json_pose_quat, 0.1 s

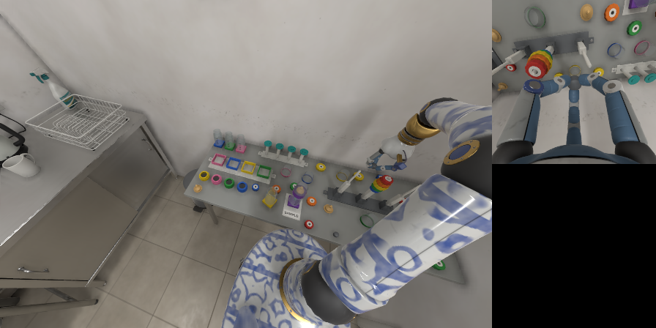R 529 -185 1073, 4 4 -100, 60 80 5, 14, tips 0 -14 146, 14 8 146, -13 8 146. Base. Camera 10 175 1591, 56 19 -80, 32 -95 0
{"arm": {"position": [0.529, -0.185, 1.073], "rotation": [0.012, 0.314, 0.949, 0.024], "gripper": 0.014, "thumb": [0.000, -0.014, 0.146], "index": [0.014, 0.008, 0.146], "middle": [-0.013, 0.008, 0.146]}, "base": [0.000, 0.000, 0.000]}

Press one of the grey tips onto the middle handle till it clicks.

{"arm": {"position": [0.522, -0.237, 1.072], "rotation": [0.011, 0.277, 0.961, 0.025], "gripper": 0.028, "thumb": [0.000, 0.014, 0.126], "index": [-0.022, -0.015, 0.112], "middle": [0.023, -0.011, 0.116]}}
